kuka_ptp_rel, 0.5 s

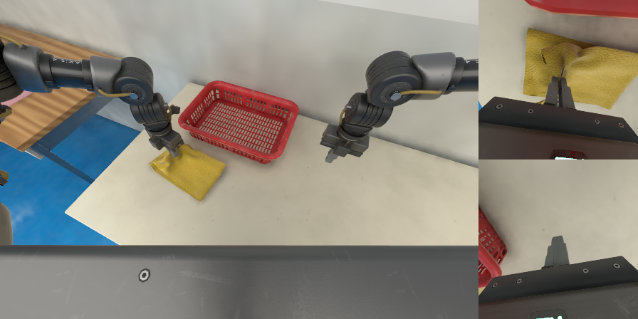R joints 102 44 -114 122 -72 -1 11, 439 -299 892, 0 0 -100, -42 -91 1, 0. L joints 98 32 -116 109 -67 -1 -49, 485 235 856, 0 0 -100, -56 -83 0, 4. Torso joints 715. Base. Head 0 58. Camera 119 -1 1396, 53 0 -85, 0 -100 0

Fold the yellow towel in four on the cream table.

R: PTP_REL {A1 0.00, A2 0.06, A3 -0.01, A4 0.04, A5 0.01, A6 -0.03, A7 -0.02}
L: PTP_REL {A1 -2.99, A2 1.08, A3 -1.39, A4 -4.50, A5 2.17, A6 -1.35, A7 -5.89}
L: GRIP(0.0)
